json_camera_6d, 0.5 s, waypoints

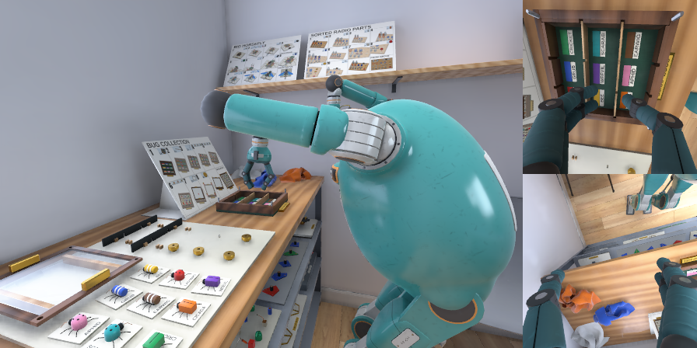R 324 -165 1173, 3 98 17, -52 16 -84, 126, tips 0 -75 146, 12 74 147, -12 74 147. L -15 42 969, -7 97 22, 94 14 -32, 34, tips 0 26 145, 12 -25 147, -12 -25 147. Base. Camera 299, -3 -98 -17
{"right": {"position": [0.324, -0.165, 1.173], "rotation": [0.855, 0.063, -0.514, -0.517, 0.164, -0.840], "gripper": 0.126, "thumb": [0.000, -0.075, 0.146], "index": [0.012, 0.074, 0.147], "middle": [-0.012, 0.074, 0.147]}, "left": {"position": [-0.015, 0.042, 0.969], "rotation": [0.339, -0.183, 0.923, 0.938, 0.136, -0.318], "gripper": 0.034, "thumb": [0.000, 0.026, 0.145], "index": [0.012, -0.025, 0.147], "middle": [-0.012, -0.025, 0.147]}, "base": [0.000, 0.000, 0.000]}

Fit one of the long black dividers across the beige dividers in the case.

{"right": {"position": [0.324, -0.165, 1.173], "rotation": [0.855, 0.064, -0.514, -0.517, 0.165, -0.840], "gripper": 0.126, "thumb": [0.000, -0.075, 0.146], "index": [0.012, 0.074, 0.147], "middle": [-0.012, 0.074, 0.147]}, "left": {"position": [-0.154, 0.049, 0.844], "rotation": [0.331, -0.181, 0.926, 0.942, 0.123, -0.312], "gripper": 0.034, "thumb": [0.000, 0.026, 0.145], "index": [0.012, -0.025, 0.147], "middle": [-0.012, -0.025, 0.146]}, "base": [0.000, 0.000, 0.000]}
